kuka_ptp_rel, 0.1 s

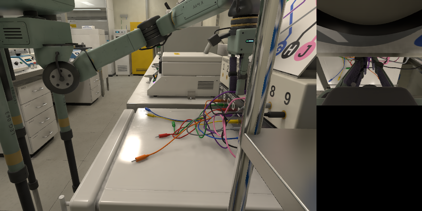R joints -33 113 80 77 -108 -102 -52, 791 -84 182, 5 1 -100, 8 -100 0, 10. Torso joints 618. Base. Camera 638 -609 309, -12 94 -33, 99 13 0

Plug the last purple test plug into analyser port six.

PTP_REL {A1 0.32, A2 -0.11, A3 0.14, A4 -0.71, A5 0.22, A6 -0.09, A7 0.43}
GRIP(0.0)
